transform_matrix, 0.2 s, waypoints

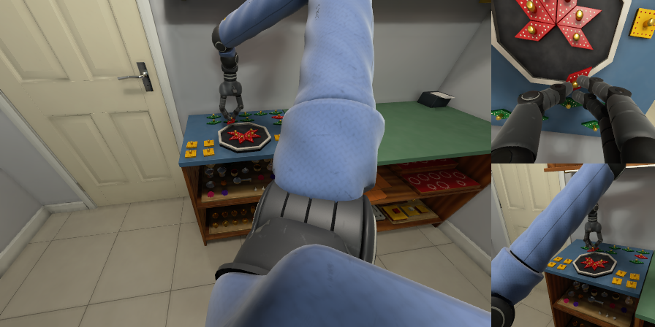R 556 -860 861, 2 -1 -100, 75 66 1, 1, tips 0 -12 177, 15 16 179, -15 9 177. Base. Head -64 39. Camera 91 -85 1270, 34 -69 -63, -90 -44 0
matrix: -0.658 0.753 0.018 0.556 0.753 0.658 -0.005 -0.860 -0.016 0.010 -1.000 0.861; gripper: 0.001; thumb: 0.000 -0.012 0.177; index: 0.015 0.016 0.179; middle: -0.015 0.009 0.177
base: 0.000 0.000 0.000
head: -1.112 0.680

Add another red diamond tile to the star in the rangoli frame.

matrix: -0.760 0.650 0.005 0.508 0.650 0.760 0.002 -0.856 -0.002 0.005 -1.000 0.861; gripper: 0.000; thumb: 0.000 -0.008 0.176; index: 0.015 0.011 0.178
